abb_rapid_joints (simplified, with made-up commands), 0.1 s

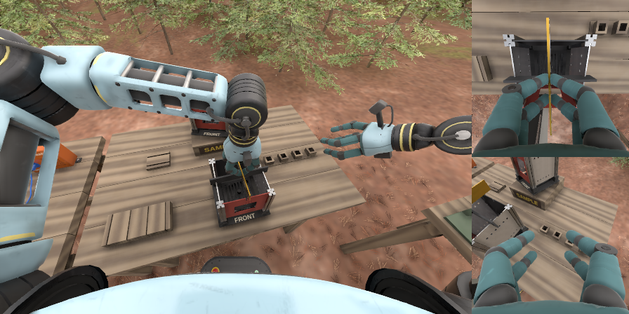R joints 62 104 -64 129 -63 39 -121, 445 -281 255, 54 54 -64, 71 -71 0, 46, tips 19 -31 131, 19 31 131, -19 31 131, -19 -30 131. L joints 112 16 -100 111 -77 81 16, 372 -11 226, 10 2 -99, 24 -97 0, 0, tips 19 5 130, 19 -8 130, -19 -6 130, -19 6 130. Torso joints 705. Base. Camera 127 -1 596, 60 1 -80, 1 -100 0
T_ROB_R: MoveAbsJ [61.6,104.0,-63.6,129.1,-62.9,38.6,-120.6], v10, fine, tool0;
T_ROB_R: g_MoveTo 45.8;
T_ROB_R: Set_thumb [18.6,-31.0,130.7];
T_ROB_R: Set_index [18.6,31.0,130.9];
T_ROB_R: Set_middle [-18.6,31.0,130.7];
T_ROB_R: Set_ring [-18.6,-30.3,130.7];
T_ROB_L: MoveAbsJ [111.9,16.5,-99.7,110.6,-77.3,81.4,15.6], v10, fine, tool0;
T_ROB_L: g_MoveTo 0.0;
T_ROB_L: Set_thumb [18.5,4.7,129.5];
T_ROB_L: Set_index [18.6,-7.6,130.2];
T_ROB_L: Set_middle [-18.6,-6.3,130.3];
T_ROB_L: Set_ring [-18.6,6.0,129.9];
Set_torso [704.7];
Set_base [0.0,0.0,0.0];

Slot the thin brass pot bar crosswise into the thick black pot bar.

T_ROB_R: g_MoveTo 46.3;
T_ROB_R: Set_thumb [18.6,-32.0,130.5];
T_ROB_R: Set_index [18.6,31.0,130.5];
T_ROB_R: Set_middle [-18.6,30.6,130.6];
T_ROB_R: Set_ring [-18.6,-30.3,130.5];
T_ROB_L: MoveAbsJ [111.9,16.1,-99.8,110.3,-77.3,81.7,15.4], v20, fine, tool0;
T_ROB_L: Set_thumb [18.5,-19.4,113.2];
T_ROB_L: Set_index [18.6,28.8,102.7];
T_ROB_L: Set_middle [-18.6,30.4,101.8];
T_ROB_L: Set_ring [-18.6,-27.0,104.9];
